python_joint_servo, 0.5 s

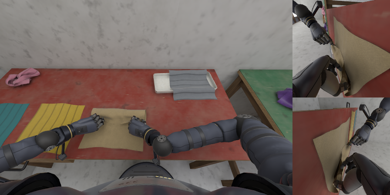R joints 46 28 -103 124 -21 -62 12, 380 43 831, 81 -1 -59, 1 100 -1, 23, tips 15 20 124, 15 74 125, 6 43 73, -10 40 65, -21 39 59. L joints -28 75 -19 124 38 0 -56, 394 263 830, 80 -1 -60, 1 100 0, 23, tips 15 -21 124, 15 -74 125, 6 -43 73, -10 -40 65, -21 -39 58. Torso joints 704. Base. Head 0 54. Camera 123 0 1406, 58 0 -81, 0 -100 0
right.servo_j([0.807, 0.490, -1.805, 2.161, -0.362, -1.087, 0.202])
right.gripper.move(0.023)
right.move_thumb(0.015, 0.020, 0.124)
right.move_index(0.015, 0.074, 0.125)
right.move_middle(0.006, 0.043, 0.073)
right.move_ring(-0.010, 0.040, 0.065)
right.move_little(-0.021, 0.039, 0.059)
left.servo_j([-0.493, 1.309, -0.328, 2.163, 0.669, -0.003, -0.984])
left.gripper.move(0.023)
left.move_thumb(0.015, -0.021, 0.124)
left.move_index(0.015, -0.074, 0.125)
left.move_middle(0.006, -0.043, 0.073)
left.move_ring(-0.010, -0.040, 0.065)
left.move_little(-0.021, -0.039, 0.058)
torso.move(0.704)
base.move(0.000, 0.000, 0.000)
head.move(0.001, 0.948)

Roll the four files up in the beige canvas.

right.servo_j([0.798, 0.512, -1.811, 2.175, -0.381, -1.083, 0.206])
right.gripper.move(0.022)
right.move_thumb(0.015, 0.021, 0.124)
right.move_index(0.016, 0.073, 0.126)
right.move_middle(0.006, 0.043, 0.075)
right.move_ring(-0.010, 0.040, 0.066)
right.move_little(-0.021, 0.040, 0.059)
left.servo_j([-0.552, 1.330, -0.284, 2.157, 0.670, 0.029, -0.981])
left.gripper.move(0.022)
left.move_thumb(0.015, -0.022, 0.124)
left.move_index(0.015, -0.072, 0.125)
left.move_middle(0.006, -0.043, 0.074)
left.move_little(-0.021, -0.040, 0.060)
head.move(-0.001, 0.948)
